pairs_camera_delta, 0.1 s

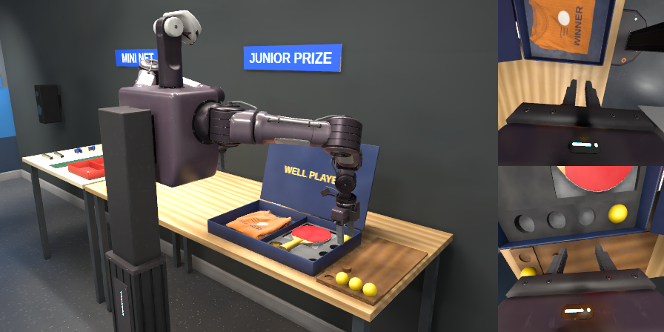R 333 244 1399, 7 94 33, 68 -29 67, 55. L -113 3 1654, 6 97 22, -69 20 -70, 16. Base. Camera 1500, -1 -96 -27

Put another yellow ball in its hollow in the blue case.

R: position x=-7 y=+9 z=-26 rotation rx=-1.0 ry=-0.2 rz=+1.2 | L: position x=+0 y=+1 z=+0 | base forward=+0 left=+0 turn_left=+0.0
